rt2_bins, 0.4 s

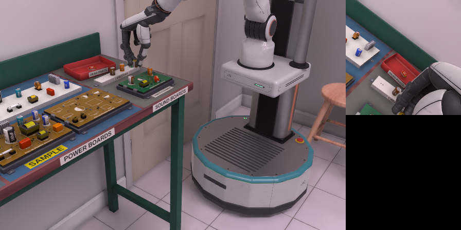R 740 -59 908, 4 -4 -100, 16 -99 4, 7, tips 21 52 177, 34 79 179, 9 81 178, -15 61 80, -31 60 72. Camera 1552 881 1377, -64 -60 -48, -69 72 1

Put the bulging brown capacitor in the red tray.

0 148 67 127 124 75 91 255 128 127 129 128 129 128 128 129 129 128 128 128 128 128 128
